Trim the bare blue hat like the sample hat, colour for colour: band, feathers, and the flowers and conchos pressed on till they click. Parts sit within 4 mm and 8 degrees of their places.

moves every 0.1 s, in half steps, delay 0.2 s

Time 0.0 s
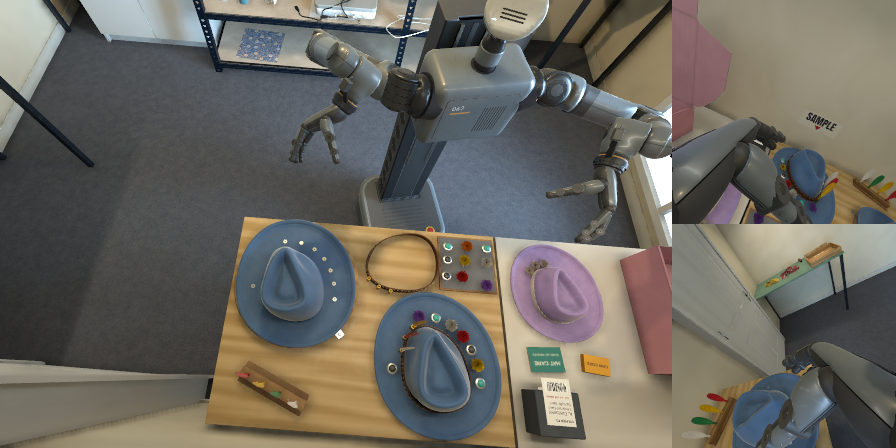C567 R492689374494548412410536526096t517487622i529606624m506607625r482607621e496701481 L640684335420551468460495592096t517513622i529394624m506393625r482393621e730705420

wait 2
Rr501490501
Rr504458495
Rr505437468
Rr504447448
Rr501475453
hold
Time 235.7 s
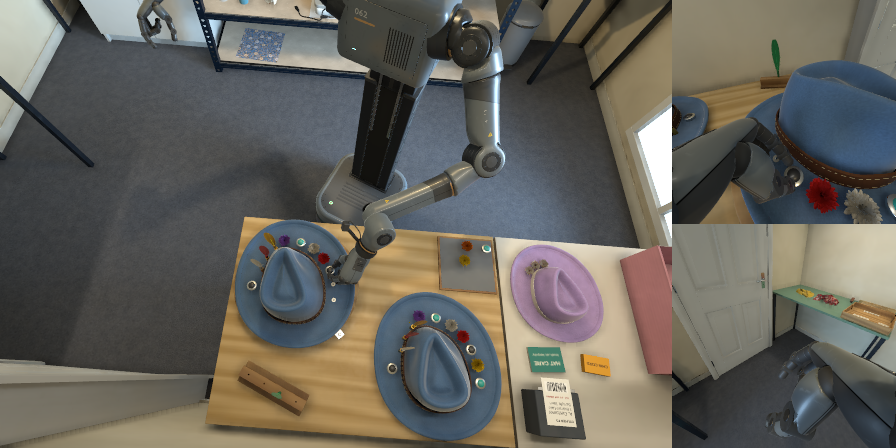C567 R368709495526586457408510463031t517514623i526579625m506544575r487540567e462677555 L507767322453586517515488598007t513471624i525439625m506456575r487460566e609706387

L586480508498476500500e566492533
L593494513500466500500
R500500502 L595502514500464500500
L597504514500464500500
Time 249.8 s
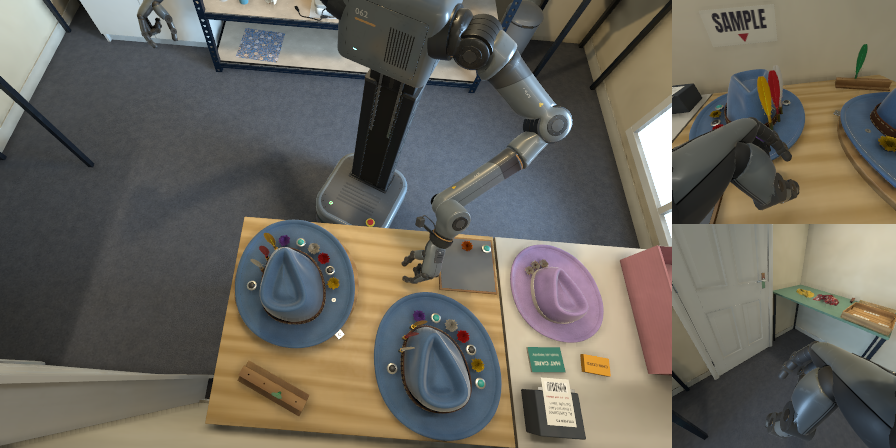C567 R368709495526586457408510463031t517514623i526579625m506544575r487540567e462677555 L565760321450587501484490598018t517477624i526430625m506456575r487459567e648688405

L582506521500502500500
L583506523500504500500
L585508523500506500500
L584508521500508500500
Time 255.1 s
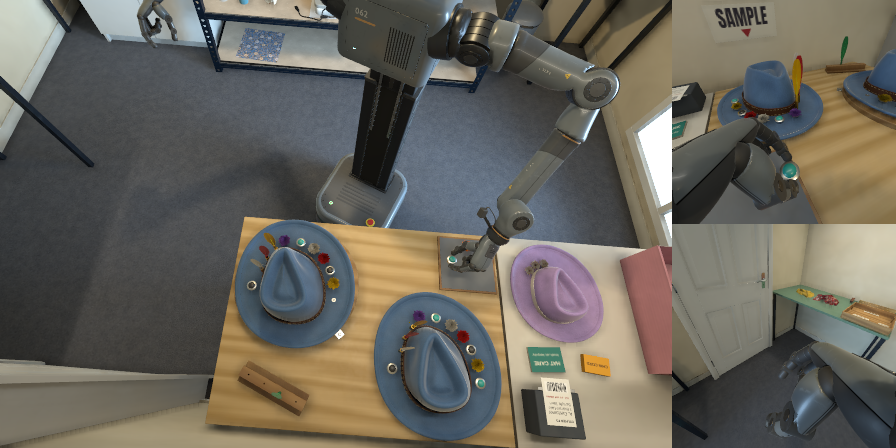C567 R368709495526586457408510463031t517514623i526579625m506544575r487540567e462677555 L595760328453587516514490598014t517474623i525433625m506456569r487458561e655660404

L410496462500510500500
L408496461500510500500
L401496460500510500500
L401496458500510500500
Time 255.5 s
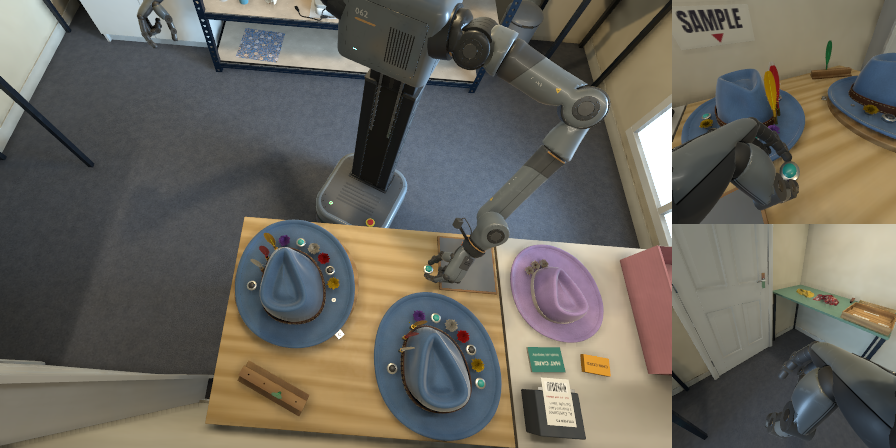C567 R368709495526586457408510463031t517514623i526579625m506544575r487540567e462677555 L576760320453586519521490597014t517474623i525433625m506456569r487458561e646661390

L401498458500510500500
L401498458498510500500
L403498458498510500500
L403500458500512500500
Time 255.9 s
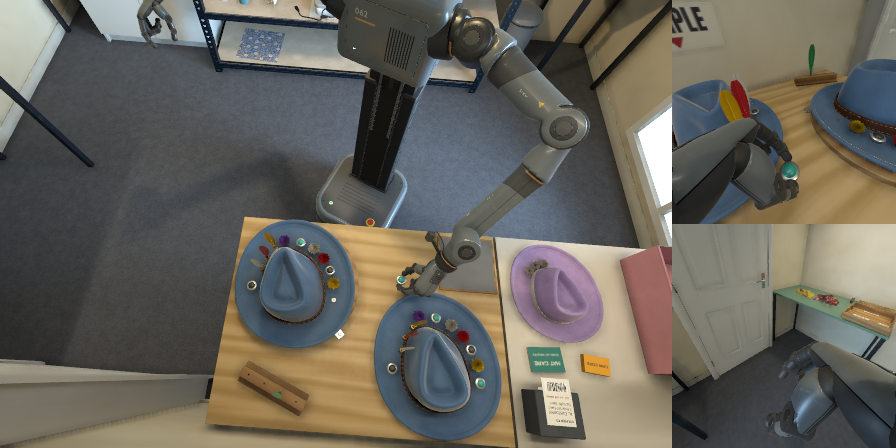C567 R368709495526586457408510463031t517514623i526579625m506544575r487540567e462677555 L554759310455586523529490595014t517474623i525433625m506456569r487458561e630662376

L403500458500512498500
L403500458500510498500
L403500458500510500500e392516474
L412508464500508500500
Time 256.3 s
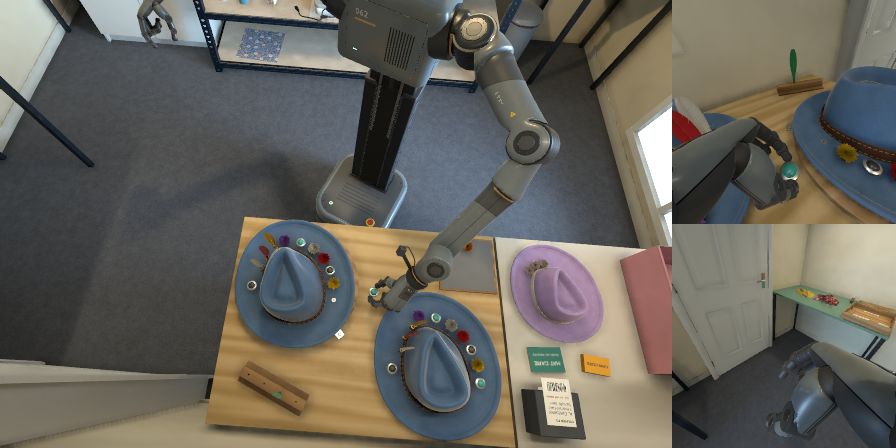C567 R368709495526586457408510463031t517514623i526579625m506544575r487540567e462677555 L532759301457586527537490592014t517474623i525433625m506456569r487458561e608662365

L429522474500506498500
L450530488498504500500
L473534500
L490526502
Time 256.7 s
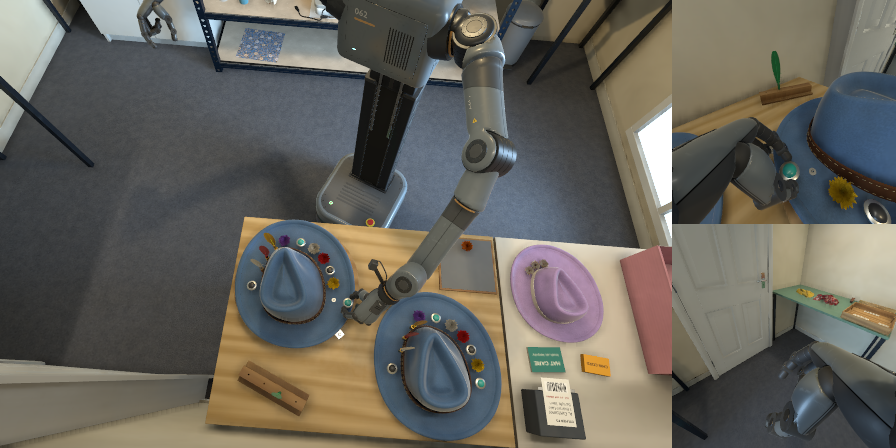C567 R368709495526586457408510463031t517514623i526579625m506544575r487540567e462677555 L516763295459586529542490590014t517474623i525433625m506456569r487458561e588670364

R502498500 L500512502
hold
R500500500 L502500500
hold
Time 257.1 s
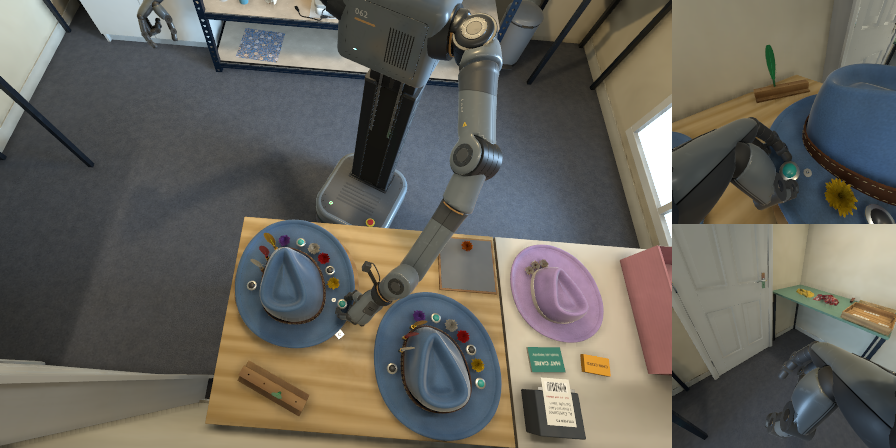C567 R368709495526586457408510463031t517514623i526579625m506544575r487540567e462677555 L515766295459586529542490590014t517474623i525433625m506456569r487458561e586673365

L491502506
L478504513
L471506519
L475506516
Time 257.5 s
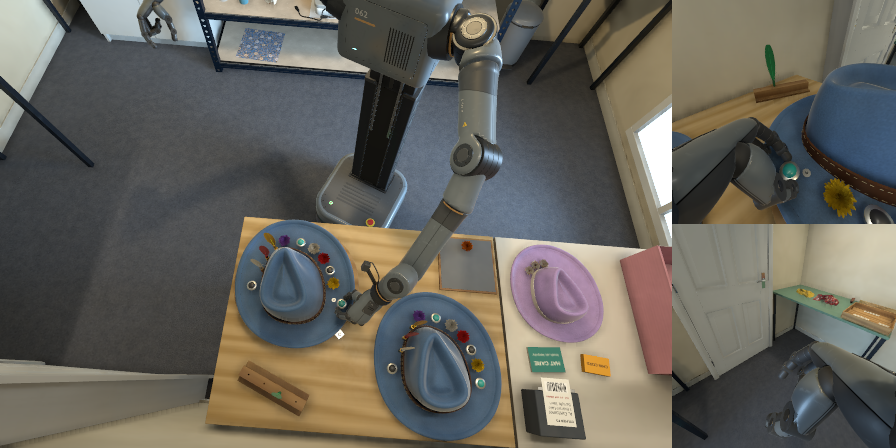C567 R368709495526586457408510463031t517514623i526579625m506544575r487540567e462677554 L512767297458586529542490590014t517474623i525433625m506456569r487458561e586674365

L482506510
L491510504
L496512501
L500512498
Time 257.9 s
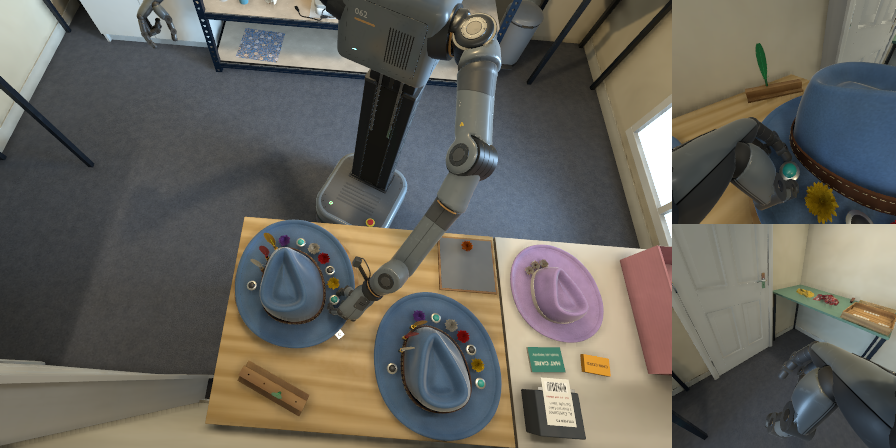C567 R368709495527586457408510463031t517514623i526579625m506544575r487540567e462677554 L508768299459586529542490590014t517474623i525433625m506456569r487458561e584674365

L500508498m500500499
Lt500495499
Lt500498500i500502500
Lt499500500i500499500m500500501
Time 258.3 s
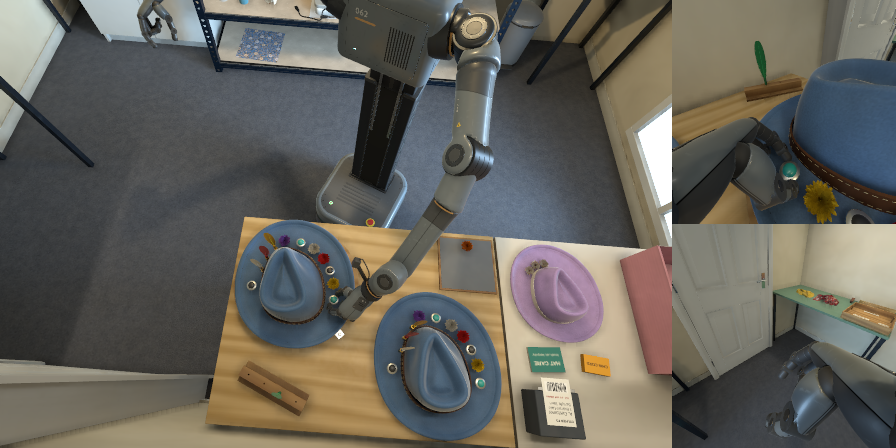C567 R368709495526586457408510463031t517514623i526579625m506544575r487540567e462677555 L508769299458586528542491590014t517475623i525433625m506456568r487458561e583676366

Lt500501500m500500501
L500504500t500501500i500498500
Lt500502500i500497500
Li500496500
hold
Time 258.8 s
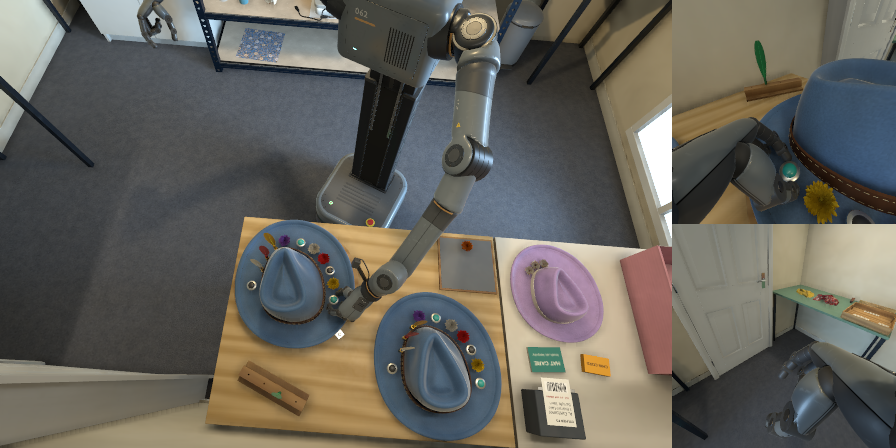C567 R368709495526586457408510463031t517514623i526579625m506544575r487540567e462677555 L508770299458586528542491590016t517477624i525433624m506456569r487458561e582677366

Lt500501500i500496501
hold
Li500496501
hold
Li500496501
hold
L500496500i500495501
L500484500
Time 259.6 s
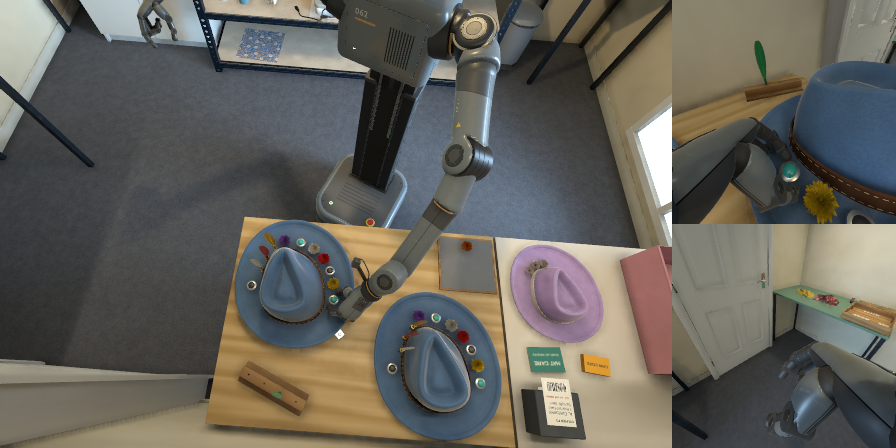C567 R368709495526586457408510463031t517514623i526579625m506544575r487540567e462677555 L508770299458586528542491590018t517478624i526431625m506456569r487458561e582677366

L500478500i500499500m500500501r500500501
L502482500t500499500i500502500m500500506r500501506
L502492502502498498500t500493500i499508500
L500498502505490497500t500488500i499513500
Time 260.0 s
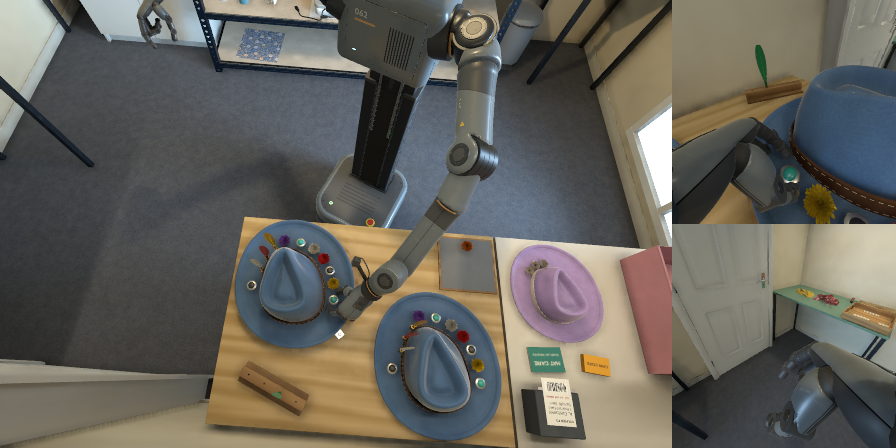C567 R368709495527586457408510463031t517514623i526579625m506544575r487540567e462677555 L508767299459586528542490590020t517478624i526427625m506456569r487458561e584674365

L500502500505490497500t500498500i499505499
Lt502485496i499516495m500500499r500500499
L500502500t500498500i499505500m500500501r500501500
Lt500498501i500502501
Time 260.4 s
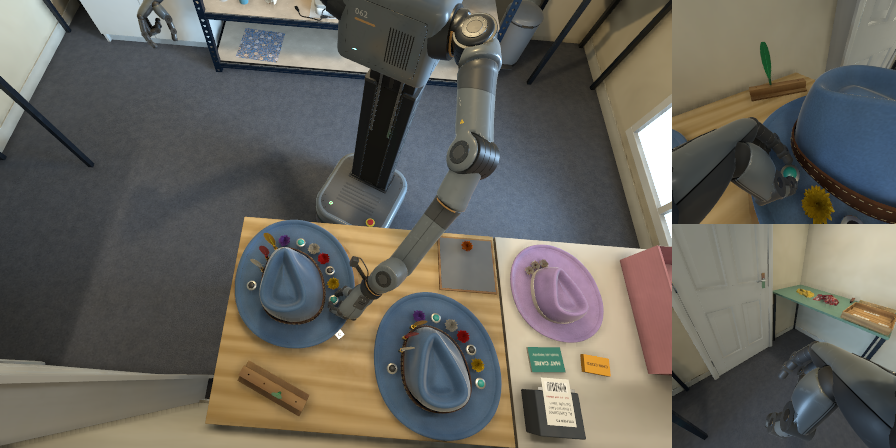C567 R368709495526586457408510463031t517514623i526579625m506544575r487540567e462677555 L508766299459586529537487592008t517471624i525437625m506456575r487459567e583671364

L500504500t499501502i500497502m500500501r500500501
L500506500t501488496i499513495m500500499r500500499
L502514500t500498499i500499500m500500499r500499500
L502524500
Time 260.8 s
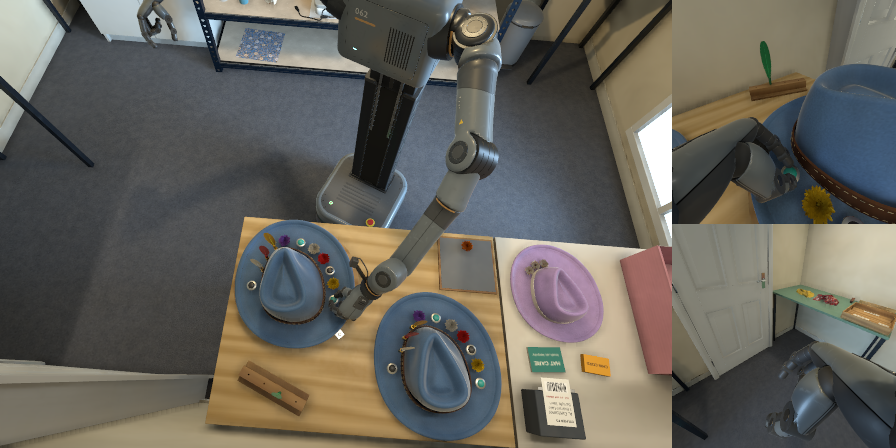C567 R368709495526586457408510463031t517514623i526579625m506544575r487540567e462677555 L508767299459586529537487592000t517465624i524444624m506456575r487460567e583671364

L504532501t500499500i500496501m500500501r500500501
L505538503i501495502
L505538503t500494498i500500501m500501500r500500499
Lt501492498i500501500m500500497r500500498
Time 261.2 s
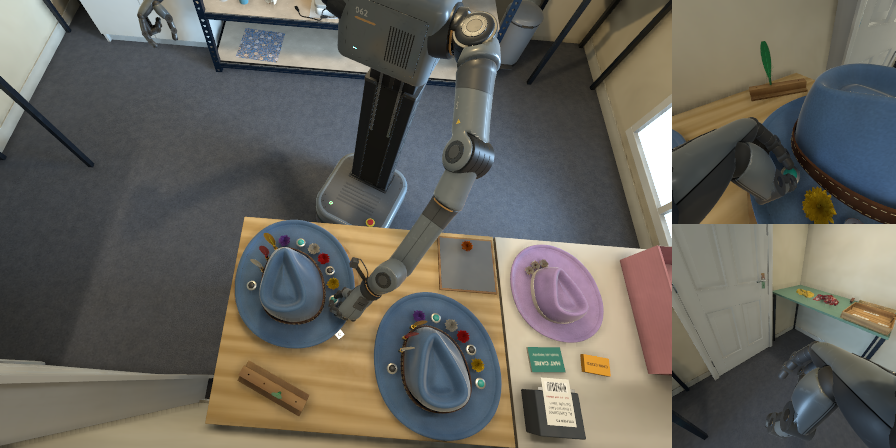C567 R368709496526586457408510463031t517514623i526579625m506544575r487540567e462677555 L508767298457586528537488592001t517468624i524447623m506456575r487460567e581674365

L505540505503500495500r500500497
Lm500500497r500500497
Lm500500497
L506526507t500496499m500500499r500500499
